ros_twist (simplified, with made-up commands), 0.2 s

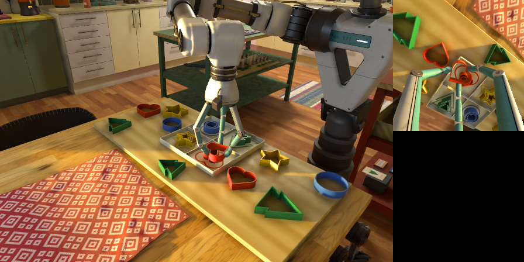R 518 -75 80, 1 0 -100, 19 -98 0, 43, tips 0 -26 199, 25 15 200, -24 14 199. Base. Camera 946 400 503, -52 -70 -50, -80 59 1

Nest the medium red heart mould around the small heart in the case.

twist: {linear: {x: -0.040, y: -0.114, z: -0.009}, angular: {x: 0.02, y: 0.02, z: 1.14}}
gripper: {position: 0.028}
thumb: {thumb_x: 0.000, thumb_y: 0.000, thumb_z: 0.000}
index: {index_x: 0.000, index_y: 0.000, index_z: 0.000}
middle: {middle_x: 0.000, middle_y: 0.000, middle_z: 0.000}
cmd_vel: {linear: {x: 0.000, y: 0.000}, angular: {z: 0.00}}
